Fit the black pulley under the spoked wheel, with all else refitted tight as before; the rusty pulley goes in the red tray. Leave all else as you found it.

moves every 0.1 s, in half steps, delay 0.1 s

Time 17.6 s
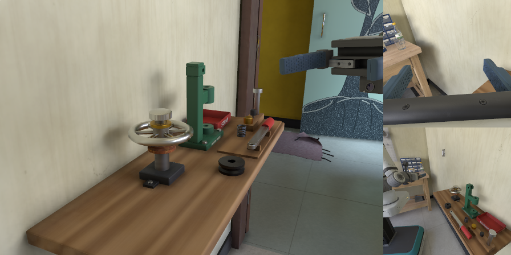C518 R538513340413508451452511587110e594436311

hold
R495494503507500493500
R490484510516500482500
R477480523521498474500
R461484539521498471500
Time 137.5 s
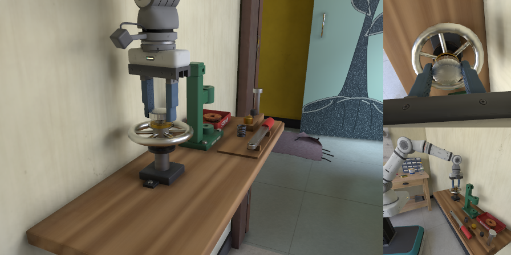C518 R488546403500600500430500571043e548462338

R501502502500592500500
R501500502500548500500
hold
hold
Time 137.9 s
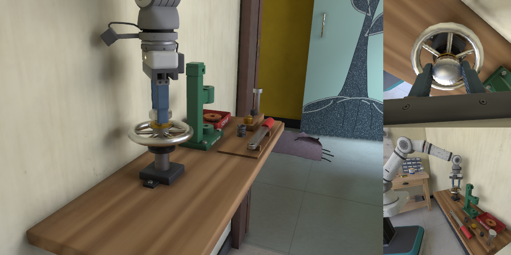C518 R488546403500600500475500597043e548462337

hold
R501500502500498500510
R501500502500498500509
hold
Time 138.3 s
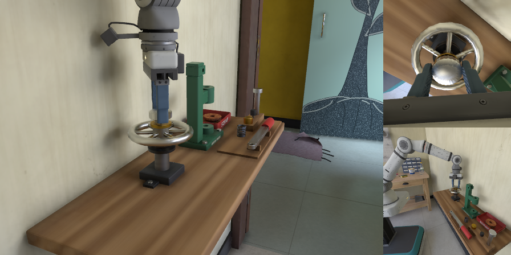C518 R488546403500600500474500597053e548462338

hold
R501500497500476500500
R502500499500434500500
R500500500500402500500
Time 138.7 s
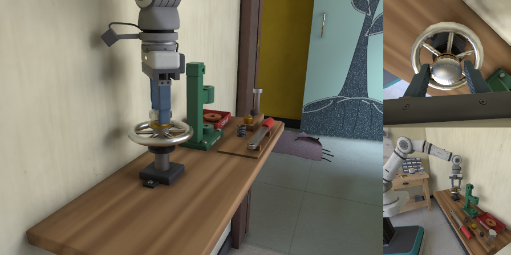C518 R488546403500600500455500589052e548462337

R500498500501390502500
R500500500501390502500
R502498499501390502500
R500500500500388500500
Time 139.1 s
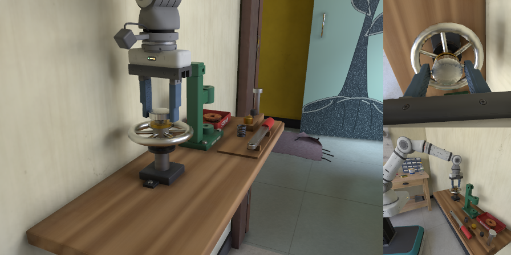C518 R488546403500600500405500530052e548462338

R500500500502388499500
R500500500503390501500
R500498500501390502500
R500498500501390502500
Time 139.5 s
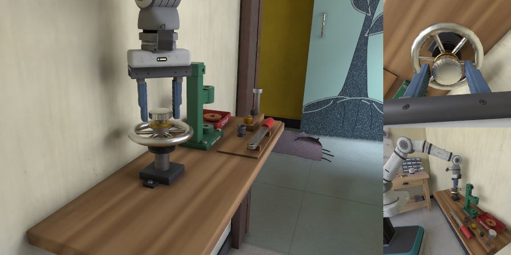C518 R488546403500600500412500452052e548462338

R500500500500388500500
R501500497502388499500
R500500500503390501500
R500498500501390502500
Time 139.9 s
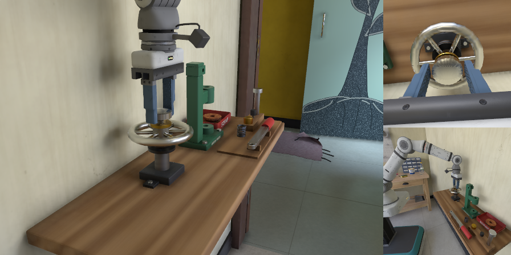C518 R488546403500600500473500404052e548462337

R500498500500390500500
R500500500500388500500
R502500499501388502500
R502498499501390502500
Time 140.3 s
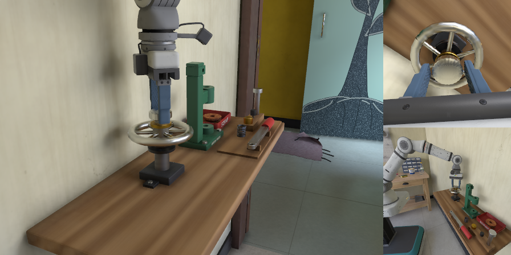C518 R488546403500600500551500414052e548462338

R500498500503390501500
R500500500503390501500
R500500500501388502500
R500498500500412500500
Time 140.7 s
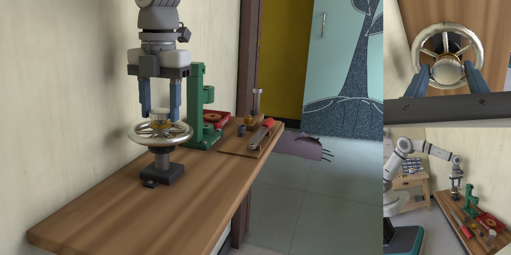C518 R488546403500600500597500477052e548462337

R500500500500456500500
hold
hold
R500498500500500500460
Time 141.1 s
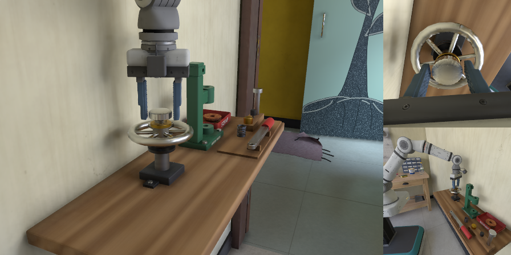C518 R488546403500600500600500496052e548462338

R500498500500500500460
R500500500500500500460
R502500499500500500460
R500500500500500500490
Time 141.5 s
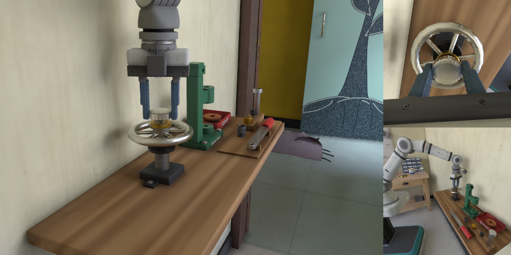C518 R488546403500600500600500496043e548462338

R500500500500500500490
R500500500500524500490
R500500500500566500500
R500500500500598500500
R500500500499610498500
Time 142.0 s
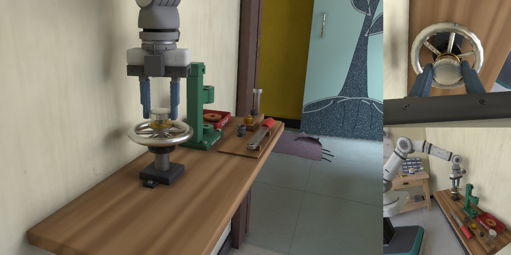C518 R488546403500600500594500466043e548462337

R500500500499612498500
R500500500497612499500
R500500500497610499500
R500500500497610499500
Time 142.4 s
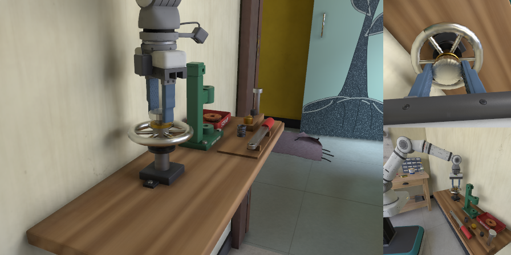C518 R488546403500600501541501409043e548461337

R500500500497612499500
R500500500496612501500
R500502500496612501500
R500502500496610501500
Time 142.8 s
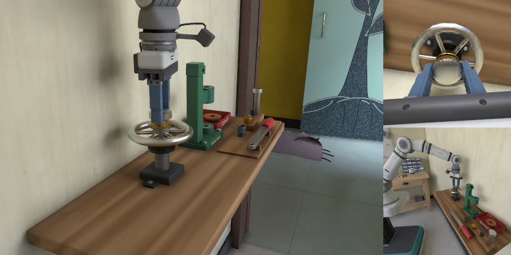C518 R488546403500600502463501407043e548461337

R500502500496610501500
R500502500496612501500
R500502500497612502500
R500502500497612502500
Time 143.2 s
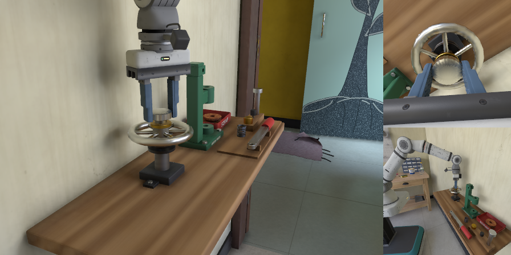C518 R488546403501600501407501462043e548462337

R500502500497610502500
R500502500497610502500
R501502502498612501500
R501502502498612501500
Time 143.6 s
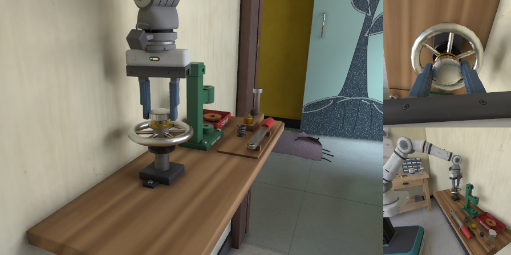C518 R488546403501600500408501540043e548462338

R501502502498612501500
R501502502500612500500
R501502502500588500500
R500502500500548500500
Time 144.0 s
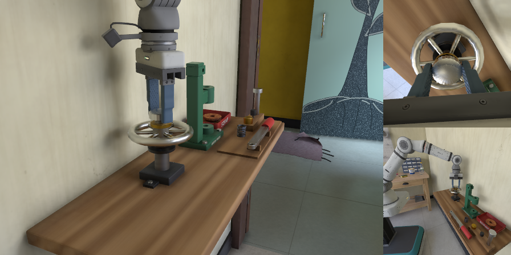C518 R488546403500600500462500593044e548462338

R500502500500518500500
hold
hold
R500500500500504500515
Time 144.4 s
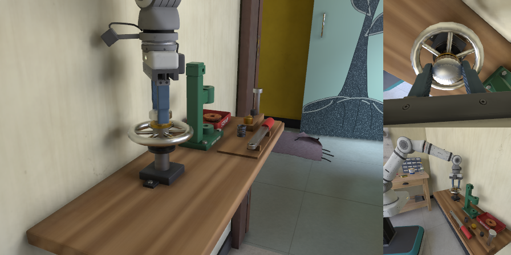C518 R488546403500600500473500596043e548462337

hold
hold
R500500500
hold
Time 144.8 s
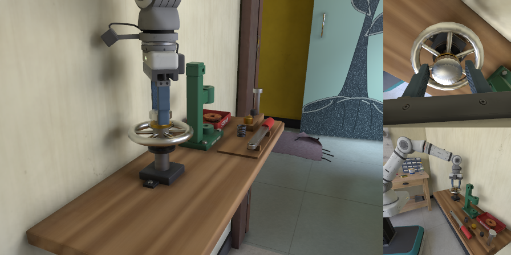C518 R488547403500600500474500597058e548462337

hold
R502490496498502508522
R504472492494504523500
R515454483492506534500
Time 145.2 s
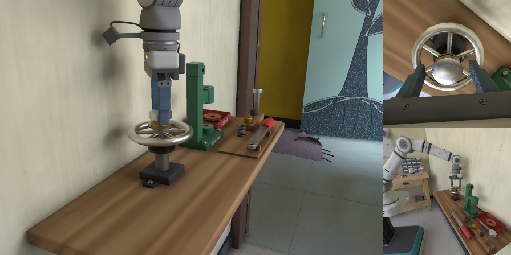C518 R488544402493600498476500597076e551459336

R528442474490508538500
R538438464491508540500
R546436461493508539500
R548444460493508539500
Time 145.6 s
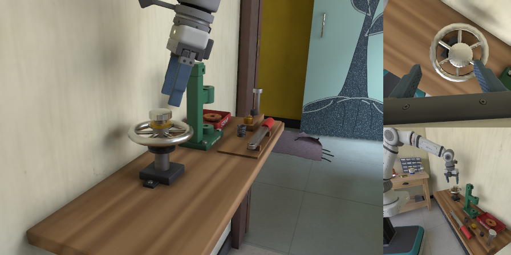C518 R495532395465593494481500598080e567447328

R543456461493508539500
R536468468494508538500
R524480479494508538500
R510490490496506529500
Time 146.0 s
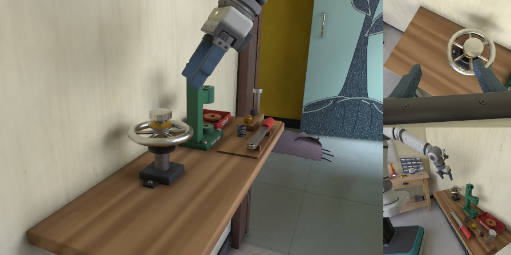C518 R503525388440580493487499599080e579440319

R503496498498502516500
hold
hold
hold
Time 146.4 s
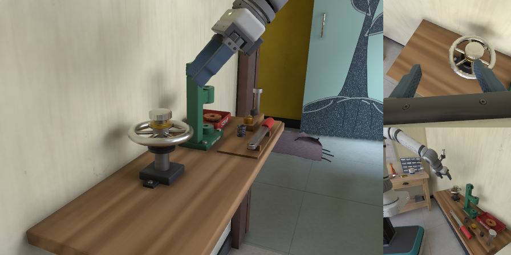C518 R503525388435575493488499599080e580439318

hold
hold
hold
hold
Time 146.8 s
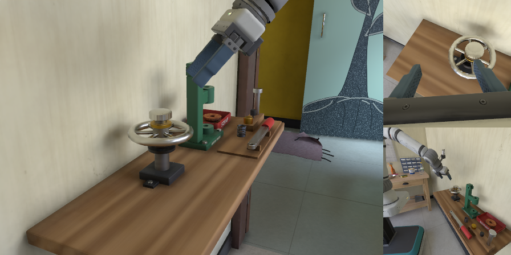C518 R503525388435575493488499599080e580440318

hold
R500500500
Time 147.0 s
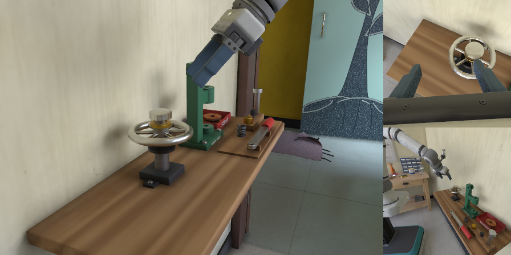C518 R503525388435575493488499599080e580440318

done
